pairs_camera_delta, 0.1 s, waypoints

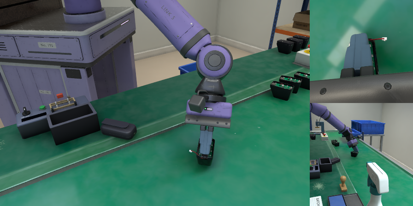R 113 100 533, -10 99 -1, -96 -9 27, 0. Camera 413, -5 -86 -51

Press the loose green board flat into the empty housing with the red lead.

position x=+0 y=+3 z=+3 rotation rx=+0.5 ry=-0.1 rz=+0.1
